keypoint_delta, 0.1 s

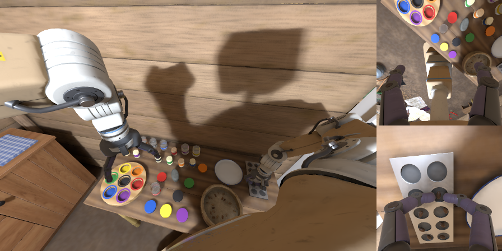R 375 740 312, 0 100 0, -94 0 34, 12, tips 0 -15 130, 0 14 131. L -167 356 205, 0 100 0, 85 0 53, 126, tips 0 75 146, 0 -74 147. Base. Head -32 42. Camera 752, 0 67 74, 100 0 0

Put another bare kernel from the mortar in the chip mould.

R492480497501500498501500499t500500500i500500500 L500500500 B500500500
